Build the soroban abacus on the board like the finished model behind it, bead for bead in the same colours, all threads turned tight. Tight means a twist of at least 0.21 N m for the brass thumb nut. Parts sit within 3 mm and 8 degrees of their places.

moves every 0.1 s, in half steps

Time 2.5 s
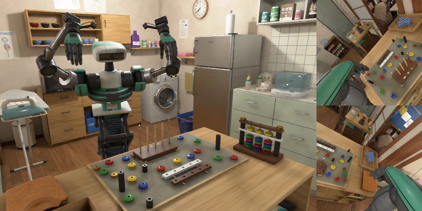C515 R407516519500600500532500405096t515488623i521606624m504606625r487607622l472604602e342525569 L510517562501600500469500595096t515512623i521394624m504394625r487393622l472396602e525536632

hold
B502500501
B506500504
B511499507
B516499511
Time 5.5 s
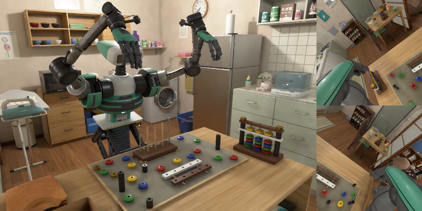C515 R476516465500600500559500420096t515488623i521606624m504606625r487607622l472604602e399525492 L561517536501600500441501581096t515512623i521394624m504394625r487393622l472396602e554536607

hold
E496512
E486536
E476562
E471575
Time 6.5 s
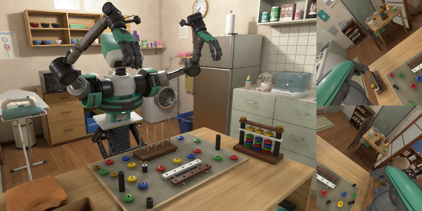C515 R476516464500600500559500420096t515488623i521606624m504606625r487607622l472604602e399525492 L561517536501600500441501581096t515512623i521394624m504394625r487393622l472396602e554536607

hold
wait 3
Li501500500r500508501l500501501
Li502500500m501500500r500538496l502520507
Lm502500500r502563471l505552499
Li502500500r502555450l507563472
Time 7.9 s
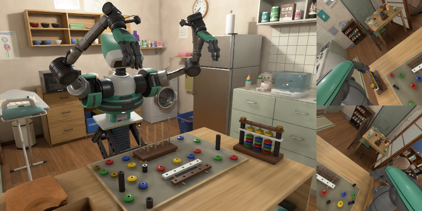C515 R476516464500600500559500420096t515488623i521606624m504606625r487607622l472604602e399525492 L561517536501600500441501581096t515512623i524395624m506394625r490460569l479462563e554536607

L511528498500510493500r500500498e510514527
L520554497501516488500l500500498e516524549
L524580501502524487500e519534569
L522608504504530488500e517540585
L513632509506536492500l500499499e512546598
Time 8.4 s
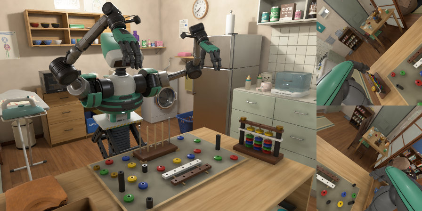C515 R476516464500600500559500420096t515488623i521606624m504606625r487607622l472604602e399525492 L565529536509600500453504588096t515512623i524395624m506394625r490460567l479462560e558542620

L498648516506538499500e504546600
L482652524504536505500e495546601
L470646530502532511500e488546593
L465626531499528514500e485538581
L464598528498522516500e485530561
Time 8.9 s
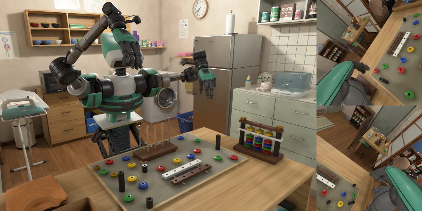C515 R476516465500600500559500420096t515488623i521606624m504606625r487607622l472604602e399525492 L561568542506600501483500599096t515512623i524395624m506394625r490460567l479461559e557553643

L471562519498514513500e488520541
L483530510e494510518
Le498502506
L500500500
hold
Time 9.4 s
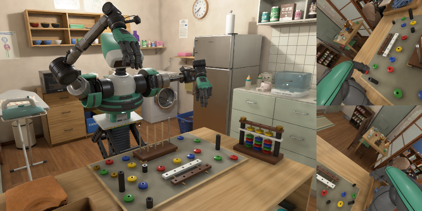C515 R476516464500600500559500420096t515488623i521606624m504606625r487607622l472604602e399525492 L557576544500600500489500599096t515512623i524395624m506394625r490460567l479461559e555556648

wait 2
Rr500498500
Ri501500500m501500500r500475500l501490505
Ri502500500m502500500r501445484l504460505
Rr502440459l507437484
Ri502500500r503460446l506447458
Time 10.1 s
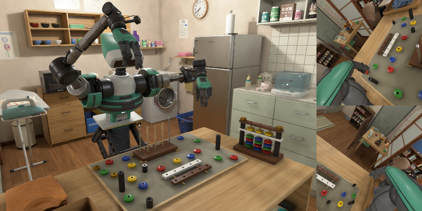C515 R476516464500600500559500420096t515488623i523605624m506606625r488554607l476565607e399525492 L557576544500600500489500599096t515512623i524395624m506394625r490460567l479461559e555556648

Rr501486460l503474456
Rr501498482l501496471
hold
Rr500500498
R503500502501500498500r500500499l500500498
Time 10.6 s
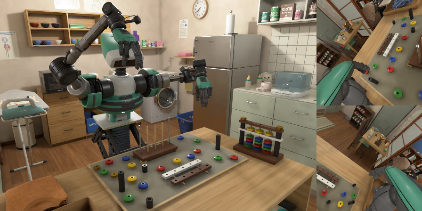C515 R476516464500600500559500420096t515488623i524605624m506606625r490540567l479538561e399525492 L557576544500600500489500599096t515512623i524395624m506394625r490460567l479461559e555556648

R509504504505500494500
R518508509508500489500
R529512511515500483500e491506498
R539516518522502477500e490506497
R545518526530502470500e488512493
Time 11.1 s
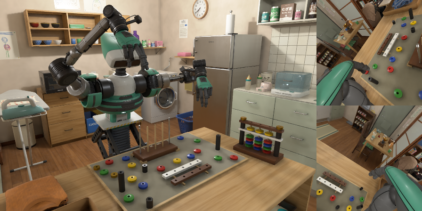C515 R482518467511599509559501419096t515488623i524605624m506606625r490540566l478539560e398526492 L557576544500600500489500599096t515512623i524395624m506394625r490460567l479461559e555556648

R552520534536504464500e487516491
R558518540546506462500e484518491
R560512547556510457500e483520490
R561506552569512457500e480524490
R558498555582516456500e477526491
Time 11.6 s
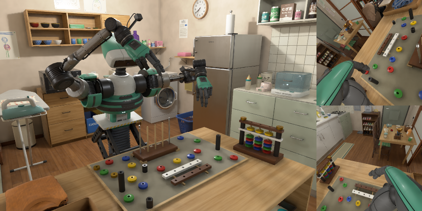C515 R497521479543578546557516419096t515488623i524605624m506606625r490540566l478539560e394531489 L557576544500600500489500599096t515512623i524395624m506394625r490460567l479461559e555555648

R552488554596520457500e474526491
R546474546608522458500e472528491
R537462534622524463500e470528493
R526450519634526467500e472534491
R516442502642526473500e469530495
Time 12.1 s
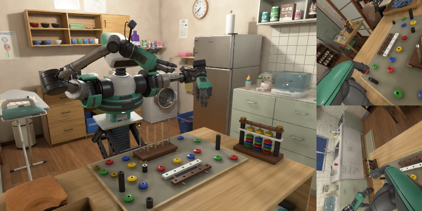C515 R509511490570496571556565448096t515488623i524605624m506606625r490540566l478539560e388537487 L557576544500600500489500599096t515512623i524395624m506394625r490460567l479461559e555556648

R505440484649522476500e468530496
R495444466654518479500e468524499
R486454452658514485500e467524501
R479464447658508487500e468518503
R478482446657504489500e470518503
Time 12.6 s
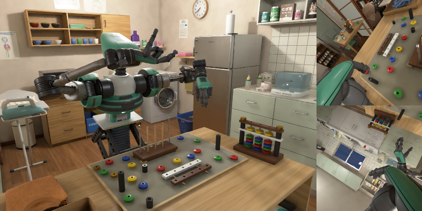C515 R509497481571431510565571529096t515488623i524605624m506606625r490540566l478539560e380543487 L557576544500600500489500599096t515512623i524395624m506394625r490460567l479461559e555556648

R477502451655500492500e474512505
R476522458652498495500
R478546469650496499500
R479564482647498499500
R479582495644500504500
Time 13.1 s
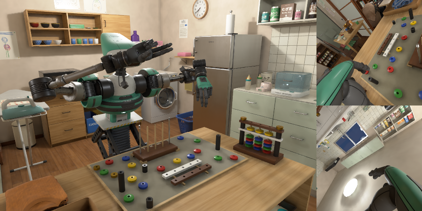C515 R503505466569480430567479572096t515488623i524605624m506606625r490540566l478539560e373545489 L557576544500600500489500599096t515512623i524395624m506394625r490460567l479461559e555556648

R478596506638502508500
R472606514631508512500
R464614516621514517500
R453616513609520523500
R439618505595526530500
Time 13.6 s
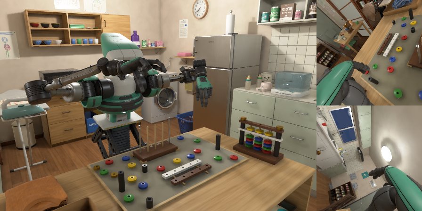C515 R494535469560561448575435511096t515488623i524605624m506606625r490540566l478539560e367548491 L557576544500600500489500599096t515512623i524395624m506394625r490460567l479461559e555556648

R423618493580528536500
R410610484565528540500
R402600478551524542500
R402586478540518544500
R407574478530512540500
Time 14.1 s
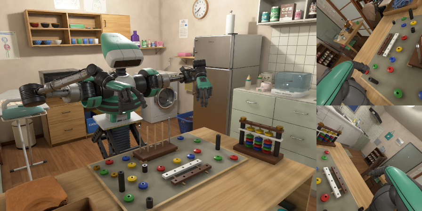C515 R471564467525595481589470465096t515488623i524605624m506606625r490540566l478539560e358552495 L557576544500600500489500599096t515512623i524395624m506394625r490460567l479461559e555556648

R415560484525506533500
R426548490521502528500
R438534494518500523500
R454524496511500518500
R470516497509500512500
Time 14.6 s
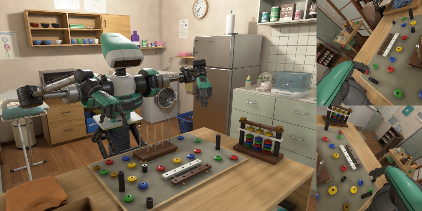C515 R453575466503600498592497460096t515488623i524605624m506606625r490540566l478539560e352555499 L557576544500600500489500599096t515512623i524395624m506394625r490460567l479461559e555556648

R486508499
R494502501
R499500502499500502500
hold
R502498501
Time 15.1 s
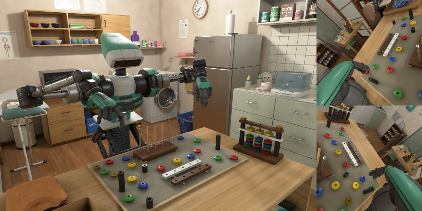C515 R450576466500600500591500460096t515488623i524605624m506606625r490540566l478539560e352555499 L557576544500600500489500599096t515512623i524395624m506394625r490460567l479461559e555556648

hold
hold
hold
R500498500
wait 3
R505510486t500505501i500492501m500495500
R513524472t500510501i500486501m500489500
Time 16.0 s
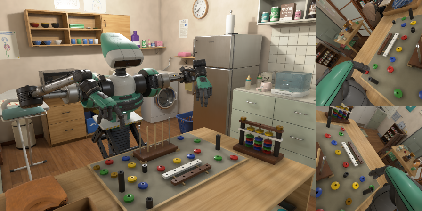C515 R451577465500600500591500460096t515489623i524604625m506605625r490540566l478539560e352555499 L557576544500600500489500599096t515512623i524395624m506394625r490460567l479461559e555556648

R521542451t500511501i500486501m500488500
R530554435t500513500i500489500m500488500
R533562425t500512500i500489500m500488500
R536564424t500513500i500489500m500488500
R534564423t500514500i500489500m500488500
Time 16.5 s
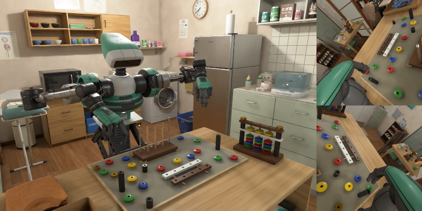C515 R458590450500600500592501460062t515508624i524583626m506586625r490540566l478539560e361557493 L557576544500600500489500599096t515512623i524395624m506394625r490460567l479461559e555556648

R535564426t500512500i500495500m500488500
R529564434t500504500i500495500m500495500
R522560449t500502500i500496500m501495500
R513552472t500498500i500499500m500499500
R504538491t500508499i499496499m500495499r500500499l500501499
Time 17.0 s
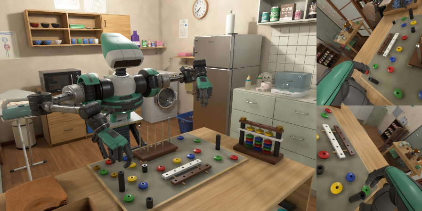C515 R464604436500600500592501460043t515517624i524575626m506576625r490540566l478539560e371561488 L558576544500600500489500599096t515512623i524395624m506394625r490460567l479461559e555556648

R500520500t500501500i500499500m500499500r500501500l500501500
Rt500505499i500496499m500497499
R500500500t500499500i500501500m500501500r500500501
Ri500501500
hold
R500508500t500504500i500496500m500496500
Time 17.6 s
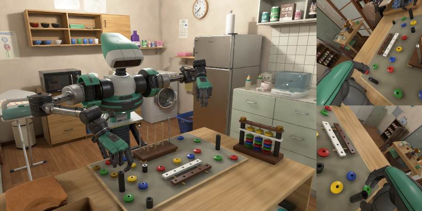C515 R465608435500600500591500460038t515520624i523573625m506574625r490540566l478540560e370561488 L557576544500600500489500599096t515512623i524395624m506394625r490460567l479461559e555556648

R500524497e504500498
R501536496
R501534498t500503500i500496500m500496500
R502524501i500496500m500496500
Rt500503500
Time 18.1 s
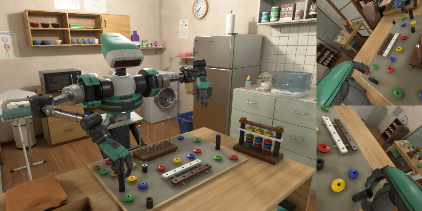C515 R465615435500600500591500460027t515525624i523567625m506567625r490540566l478540560e371563488 L557576544500600500489500599096t515512623i524395624m506394625r490460567l479461559e555556648

R500500500t500503500i500496500m500496500
Ri500496500m500496500
Rt500503500i500496500
Rt499503500i500496500m500496500
Rt499499500i500496500m500501500
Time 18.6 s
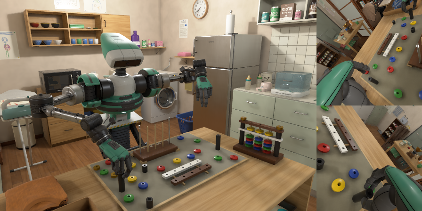C515 R465615435500600500591500460020t516528624i523562625m506563625r490540566l478540560e371563488 L557576544500600500489500599096t515512623i524395624m506394625r490460567l479461559e555556648

Ri500496500
R500494500t500501500i500501500m500499500
R500482500t501507499i500499499m500496499r500500499l501500499
R500468500t501512498i499497499m500494499r500500497l501500497
R499460502t500507499i500498500m500496499
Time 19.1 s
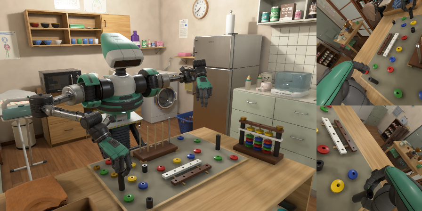C515 R465612435500600500591500460017t515529624i524559625m506563625r490540565l479540559e371562488 L557576544500600500489500599096t515512623i524395624m506394625r490460567l479461559e555556648

R501454518i500498499m500495498r500500497
R510444544t500507498i500497499m500494497r500500497l500500498
R517434572500502500500t500509498r500500497l500500498
R520432591t500510497i499497499r500500497l501501498
R519432599502504501500t500511497m500493498r500500497l501501498e484476508
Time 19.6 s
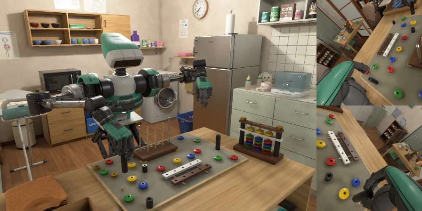C515 R467598447500600499591500459016t515530624i524558625m506563625r490540561l479540555e368558489 L557576544500600500489500599096t515512623i524395624m506394625r490460567l479461559e555556648

R521432600503504500500t500513496i499496498m500492497l500501498e494470505
R522432598503504500500i499496499r500501497l500500498e498472503
R521432600500504500500l500500498
R521432600500504500500l500501498
R521432600502504501500
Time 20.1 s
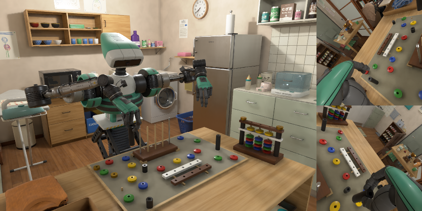C515 R472583469500600499589499455015t515530624i523558625m507563625r490541557l479541552e368552490 L557576544500600500489500599096t515512623i524395624m506394625r490460567l479461559e555555648

R522432598502504501500r499501499
R520434597502504501500
R519444586
R515460571m499491496r500502499
R510484547e520478500
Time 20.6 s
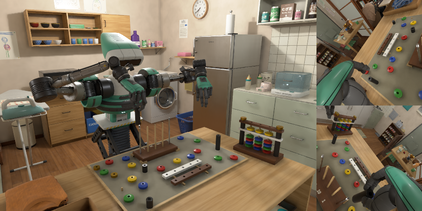C515 R477567494500600500588500453015t515530624i523558625m507563625r490542556l478542551e376544488 L557576544500600500489500599096t515512623i524395624m506394625r490460567l479461559e555555648

R505508524
R501522508501502498500
hold
R498504499
hold
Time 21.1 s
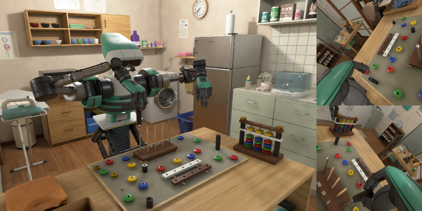C515 R478569497500600500588500452015t515530624i523558625m506563625r490543556l478542551e376544488 L557576544500600500489500599096t515512623i524395624m506394625r490460567l479461559e555556648

hold
R500500500
R500504503497500500500
R501506506496500502500
R501508506496500502500
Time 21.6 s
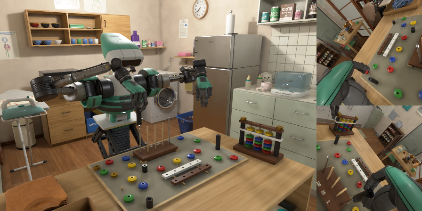C515 R478570497500600499588500452015t515530624i523558625m506563625r490543556l478542551e376544488 L557576544500600500489500599096t515512623i524395624m506394625r490460567l479461559e555556648

R500508503
R499510502
R498510499
R500510500
R500510500
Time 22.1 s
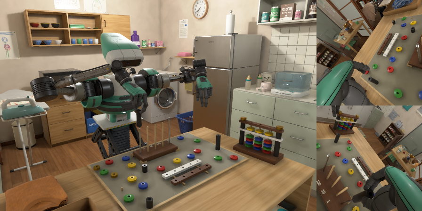C515 R478572498499600498588499452015t515530624i523558625m506563625r490543556l478542551e376544488 L557576544500600500489500599096t515512623i524395624m506394625r490460567l479461559e555556648

R499510502
R500510500
R500510500
R500510500
hold
